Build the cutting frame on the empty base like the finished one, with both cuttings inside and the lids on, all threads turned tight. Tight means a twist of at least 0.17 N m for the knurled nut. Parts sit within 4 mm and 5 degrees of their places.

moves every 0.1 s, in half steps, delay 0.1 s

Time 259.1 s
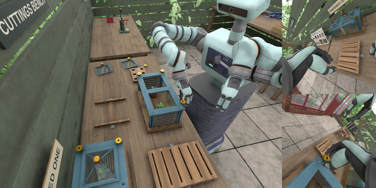C544 R549624365500600500537501407017t512524604i520554605m505554605e525575458 L572599337500600500547500588017t513476605i520446605m505446605e645560315

hold
hold
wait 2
R500498504
R499498506
hold
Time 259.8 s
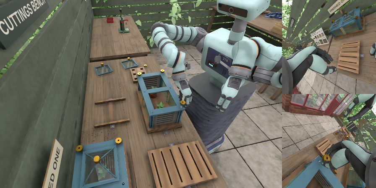C544 R549625365500600500537500407017t512524604i520554605m505554605e525575458 L572599337500600500547500588017t513476605i520446605m505446605e645560315

hold
R502506505497500501500
R503514508497500503500
R501514507
R500512504
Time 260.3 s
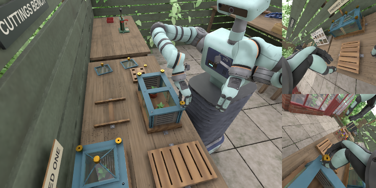C544 R549627366498600499537499407017t512524604i520554605m505554605e524576459 L572599337500600500547500588017t513476605i520446605m505446605e645560315

R501512503
R501510503
R501506503
hold
hold
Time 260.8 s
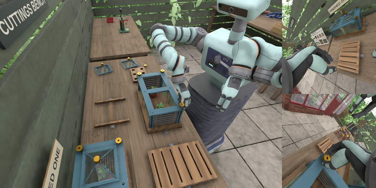C544 R549630366498600499537499407017t512524604i520554604m505554605e524577459 L572599337500600500547500588017t513476605i520446605m505446605e645560315

R501502503t502513496i499495499
R501500503
R501490503
R501480503
R501480503
hold
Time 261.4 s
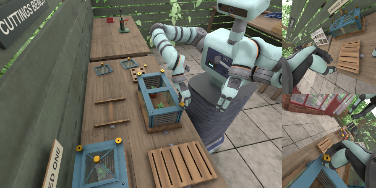C544 R549627366498600499537500407017t513524604i520554605m505554605e524576459 L572599337500600500547500588017t513476605i520446605m505446605e645560315

hold
hold
R501500503501500503500
R502502501500500504500
R502504501
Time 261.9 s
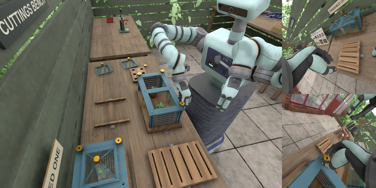C544 R549628366497600499537500407017t513524604i520554605m505554605e524576458 L572599337500600500547500588017t513476605i520446605m505446605e645560315

R501508503
R500510504
R501508503
R503504503t500513497m501492497
hold
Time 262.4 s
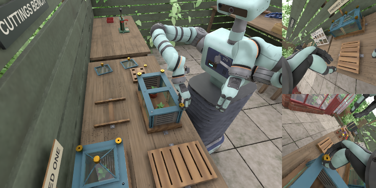C544 R549630366496600499537500407017t513524604i520554605m505554605e524577458 L572599337500600500547500588017t513476605i520446605m505446605e645560315

hold
hold
R501498503t500510497i499496499m499495498
Rt500503499i500499499m500498499
R501494503t500499500i500501500m500501500
R501488503t500499500i500501500
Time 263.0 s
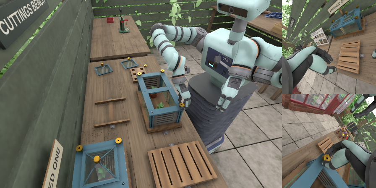C544 R549630366496600499537501407019t513523605i520555605m506555605e524577458 L572599337500600500547500588017t513476605i520446605m505446605e645560315

R501470503t500498500i500502500m500502500
R501448507t500500499i500501500m500500499
R498432521t500497500i500504500m500504500
R492432538t500493500i500508500m500508500
R482458566i500506500
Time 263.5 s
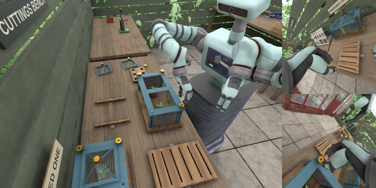C544 R548616370496600499537500407027t513519604i520559605m506559605e524570463 L572599337500600500547500588017t513476605i520446605m505446605e645560315

R475488592
R473502604i500501500
R472508605
R473508604503498499500
R473508602
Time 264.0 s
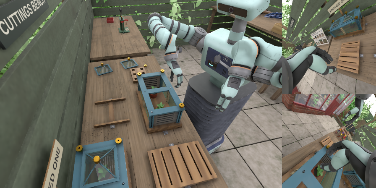C544 R540616397496600498538500407036t513515604i520563605m506564605e521571490 L572599337500600500547500588017t513476605i520446605m505446605e645560315

R475510603503500499500
R474510604
R473510604
R473510604
R473508604
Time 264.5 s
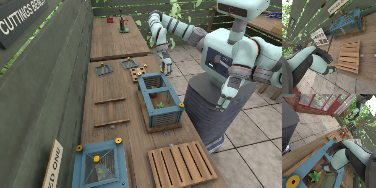C544 R532620425497600499538500407036t513515604i520563605m506564605e527574519 L572599337500600500547500588017t513476605i520446605m505446605e645560315

R473508602501500498500
R473508602
R473508602503500499500
R473510602
R473510604503500499500
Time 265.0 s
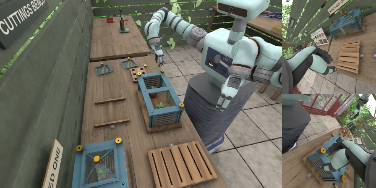C544 R525622453498600499538500407036t513515604i520563605m506564605e544575540 L572599337500600500547500588017t513476605i520446605m505446605e645560315

R473508604
R473508602
R473508602503500499500
R473510602
R473514602e532502516
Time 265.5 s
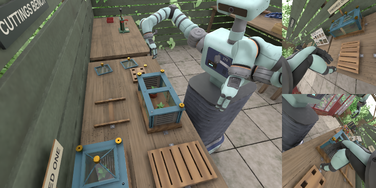C544 R516626483499600499537499407036t513515604i520563605m506564605e560573550 L572599337500600500547500588017t513476605i520446605m505446605e645560315

R473520602503500499500
R475528598
R475538594
R478550586
R480562576
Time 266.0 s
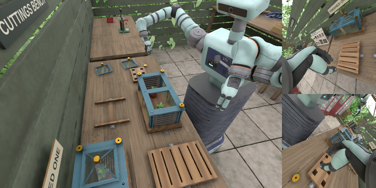C544 R510635506499600499537499407036t513515604i520563605m506564605e564573552 L572599338500600500547500588017t513476605i520446605m505446605e645560315

R486570557503498499500
R492572538
R497564523
R500552511
R501536503
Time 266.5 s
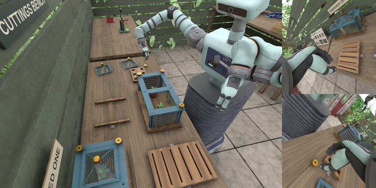C544 R507653516500600499538499408036t513515604i520563605m506564605e558576550 L572599338500600500547500588017t513476605i520446605m505446605e645560315

R502522501
R502508501
hold
hold
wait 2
R503496497
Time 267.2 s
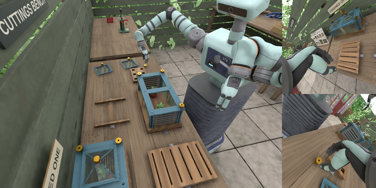C544 R507657516500600500538500408036t513515604i520563605m506564605e557577550 L572599338500600500547500588017t513476605i520446605m505446605e645560315

R504496495
hold
hold
R503510497
R503524497t500503500i500498500m499498500
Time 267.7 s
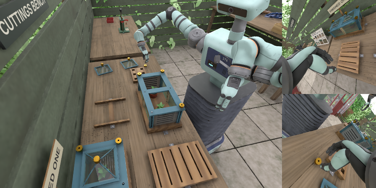C544 R507659516500600500538500408036t513515604i520563605m506564605e557577550 L572599338500600500547500588017t513476605i520446605m505446605e645560315

R503534497i500500501m499499500
R503540499502500501500t500508499i500498500m500497499
R502536501t500501500i500501500m501500500
R504526502t500505500i500497500m500497500
R504512500t500498501i500499501m500499501
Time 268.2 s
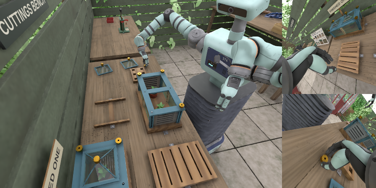C544 R507668516500600500538500408028t513521604i520561605m506561605e552580548 L572599338500600500547500588017t513476605i520446605m505446605e645560315

R503502499t500502500i500499500m500499500
Rt500497500
Rt500503500i500496500m500497500
Rt500504500i500495500m500496500
Ri500495500m500496500
Rt500505500i500494500m500495500
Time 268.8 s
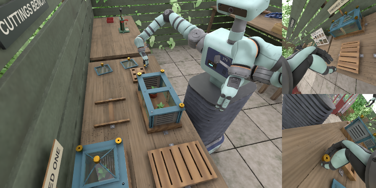C544 R507669516500600500538500408022t513523605i520557605m506558605e552580548 L572599338500600500547500588017t513476605i520446605m505446605e645560315

Rt500499500i500499500m500496500
Rt500501500i500499500m499500500
Rt500507498i500497499m500499499
Rt501513496i499494498m500497498
Rt501515496i499493498m500494498
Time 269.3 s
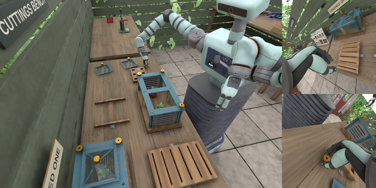C544 R507669516500600500538500408018t513525604i520555605m505556605e552580548 L572599338500600500547500588017t513476605i520446605m505446605e645560315

Rt501513496i499493498
hold
hold
R503472499500502500500
R502444496
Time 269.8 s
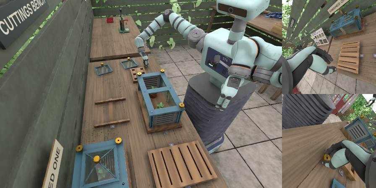C544 R507666516500600500537500407017t513525604i520555605m505556605e553580549 L572599338500600500547500588017t513476605i520446605m505446605e645560315

R505424489500504500500
R504410480500506500500
R504406467500504500500
R502410451498504499500
R503420432498506499500e506500502
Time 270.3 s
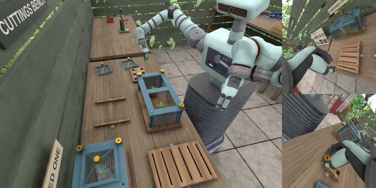C544 R508646510499600501534501406017t513525604i520555605m505556605e561574551 L572599338500600500547500588017t513476605i520446605m505446605e645560315

R505432419500506500500
R506446411500506500500
R506460405498506499500
R505470398498506499500
R504478395498506499500
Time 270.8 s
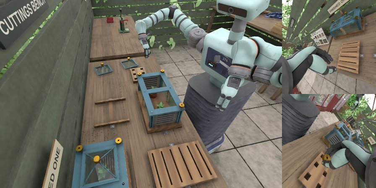C544 R508631486500600501529501404017t513525604i520555605m505556605e556575548 L572599337500600500547500588017t513476605i520446605m505446605e645560315

R504484395497506501500
R504486395497506501500
R506486396498506499500e440502452
R506486396498506499500
R507486394497506501500
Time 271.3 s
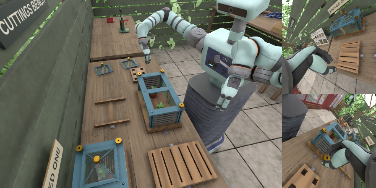C544 R509626454500600501523501403017t513525604i520555605m505556605e540576537 L572599337500600500547500588017t513476605i520446605m505446605e645560315

R507488394499506502500
R504488395499506502500
R504488395497506501500
R504488395498506499500
R504486395498506499500e462492407
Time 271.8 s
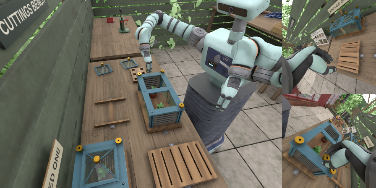C544 R510624428500600501518501402017t513525604i520555605m505556605e526576516 L572599337500600500547500588017t513476605i520446605m505446605e645560315

R506488396497506501500
R506488396499506502500
R504486395499506502500
R504488395497506501500
R504488395497506501500
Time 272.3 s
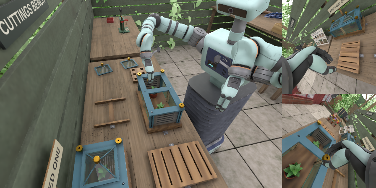C544 R511621398500600501512501401017t513525604i520555605m505556605e520574490 L572599337500600500547500588017t513476605i520446605m505446605e645560315

R503488397499506502500
R503488397499506502500
R503488399497506501500t501511497m500493497
R504494406497506501500
R505502419499504502500
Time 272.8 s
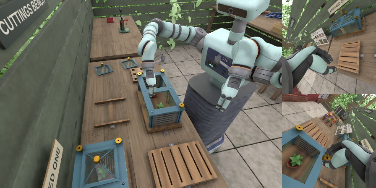C544 R512617369501600501507501400017t513525604i520555605m506555605e524574461 L572599337500600500547500588017t513476605i520446605m505446605e645560315

R501518444499504502500
R500530465
R499530487
R498522499499502502500
R501512503
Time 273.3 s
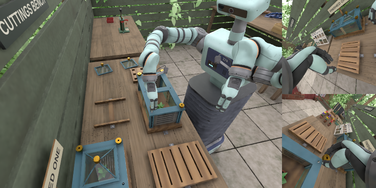C544 R512624357500600501504501400017t513525604i520554605m506555605e527579451 L572599337500600500547500588017t513476605i520446605m505446605e645560315

hold
hold
hold
hold
hold
R499496506
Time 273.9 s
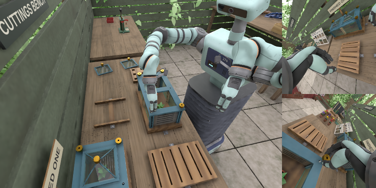C544 R512625357500600501504501400017t513525604i520554605m506555605e526579451 L572599337500600500547500588017t513476605i520446605m505446605e645560315

R499498508
R501498507
hold
hold
R503504503497500501500
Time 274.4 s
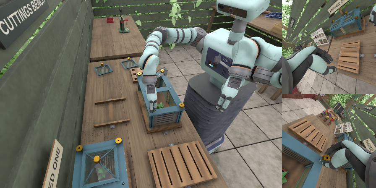C544 R512625358500600501504501400017t513525604i520554605m506555605e526579452 L572599337500600500547500588017t513476605i520446605m505446605e645560315

R505510504
R505512504
R503512503498500499500
R501512503
R501510503
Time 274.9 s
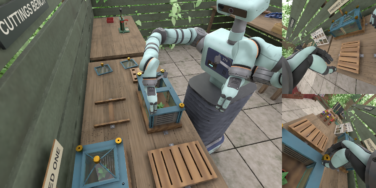C544 R512629358500600499504499400017t513525604i520554605m506555605e525582453 L572599337500600500547500588017t513476605i520446605m505446605e645560315

R503506503
hold
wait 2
R500496504t501506498i499497499m500497499
R500494504t500501500i500500501m500499500
R501492503t500499500i500501500m500501500
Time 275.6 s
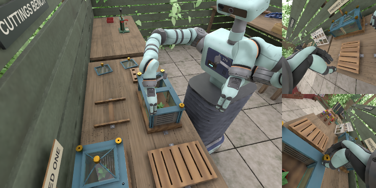C544 R512630358500600499504499400019t513524604i520555606m506556605e525582453 L572599337500600500547500588017t513476605i520446605m505446605e645560315

R503488503t500499500i500501500m500502500
R503474503t500498500i500502500m500502500
R503460503t500498500i500503500m500503500
R503448503t500495500i500505500m500504500
R500446504m500503500
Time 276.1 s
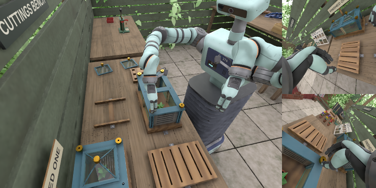C544 R512622358500600499504499400026t513521605i520558606m506559605e526578453 L572599337500600500547500588017t513476605i520446605m505446605e645560315

R500466504
R503488503
hold
hold
hold
L496496505501500503500
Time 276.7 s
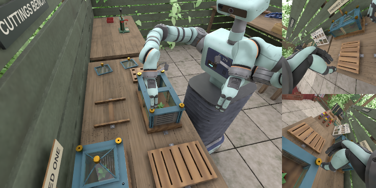C544 R512618358500600499504499400030t513518604i520561606m506561605e527576453 L572599337500600500547500588017t513476605i520446605m505446605e645560315

L486498507501502507500
L474498510502504512500
L463498515504506517500
L453496517506508522500
L443494521505512528500
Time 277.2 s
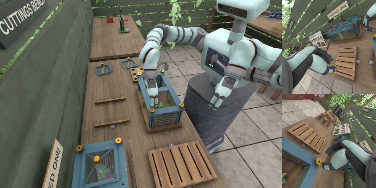C544 R512618358500600499504499400030t513518604i520561606m506561605e527576453 L563599340487599503551504586017t513476605i520446605m505446605e641561315

L432492527507516534500
L424488535510520537500e467528490
L419482541510524542500e464538487
L417474547510528548500e467544486
L418468554513534551500e469550486
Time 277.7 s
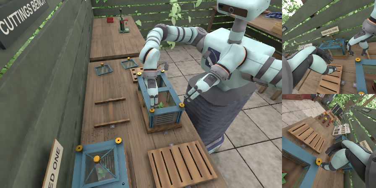C544 R512618358500600499504499400030t513518604i520561606m506561605e527576453 L538595351452585520565520573017t513476605i520446605m505446605e633569312

L424458561513538556500e469558486
Re500508496 L436450562511542559500e471566487
L451444562509544560500e475576487
L468440558505546563500e478582490
L487442551500546565500e481592494
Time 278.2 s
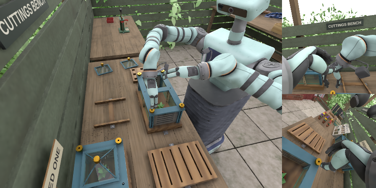C544 R512618358500600499504499400030t513518604i520561606m506561605e526577453 L523581366430553548571549550017t513476605i520446605m505446605e625586309

L507448544491546566500e491590496
L522464544476548561500e496572498
L529488554457550553500e498536499
L532512562440552544500
R500496504 L539532565429554537500
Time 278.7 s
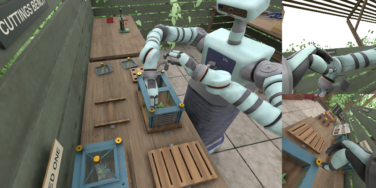C544 R512618358500600499504499400030t513518604i520561606m506561605e526576453 L530576382439539569544589489017t513476605i520446605m505446605e624598309

L553542560433558530500e487482505
L565546550440560518500e488494503
L569548537448552504500e485510504
L561550520451540492500e482522505
L546552500453526484500e482524505
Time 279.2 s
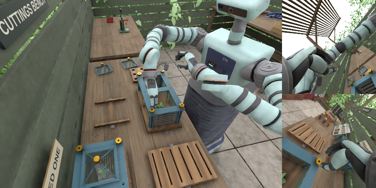C544 R512618358500600499504499400030t513518604i520561606m506561605e527576453 L547591391467570563519570432017t513476605i520446605m505446605e622598310

L530556480452512479500e482526507
L517554466451498477500e484526506
L508548456454486476500e486524507
L501542448458476475500e489522506
L496534444465468476500e489520506
